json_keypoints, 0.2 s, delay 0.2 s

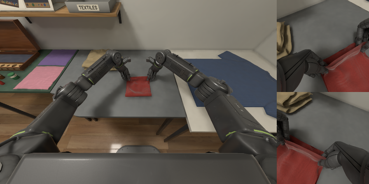R 600 -69 29, -47 35 -81, 87 0 -50, 0, tips 13 35 105, 17 45 106, 4 43 106, -11 39 102, -24 40 92. L 600 69 28, -47 -34 -81, -87 0 50, 0, tips 14 -35 106, 21 -44 106, 2 -39 106, -11 -39 102, -23 -40 91. Base. Head 0 54. Camera 128 0 527, 58 0 -82, 0 -100 0
{"right": {"points": [656.0, -110.5, 126.6, 591.2, -68.9, 34.0, 608.5, -68.8, 24.0], "thumb": [12.7, 34.7, 105.3], "index": [17.2, 44.8, 106.2], "middle": [3.6, 42.9, 106.4], "ring": [-10.9, 38.6, 101.7], "little": [-23.5, 39.9, 91.7]}, "left": {"points": [656.1, 110.7, 125.8, 591.0, 69.5, 33.3, 608.3, 69.4, 23.3], "thumb": [14.0, -35.0, 105.8], "index": [21.4, -43.6, 106.0], "middle": [1.9, -38.9, 106.1], "ring": [-10.8, -38.6, 102.4], "little": [-23.5, -39.7, 91.3]}, "base": [0.0, 0.0, 0.000], "head": [0.002, 0.950]}

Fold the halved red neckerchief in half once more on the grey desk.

{"right": {"points": [659.0, -110.6, 126.0, 594.4, -69.5, 33.0, 611.8, -69.5, 23.1], "thumb": [14.8, 59.5, 94.0], "index": [15.9, 28.4, 98.9], "middle": [3.6, 35.1, 102.9]}, "left": {"points": [659.8, 111.7, 125.6, 594.8, 70.6, 32.9, 612.1, 70.5, 22.9], "thumb": [14.9, -59.0, 96.3], "index": [16.8, -30.7, 101.0], "middle": [3.8, -32.3, 102.3], "ring": [-10.8, -39.3, 102.3], "little": [-23.5, -39.6, 91.2]}, "base": [0.2, 0.0, 0.000]}
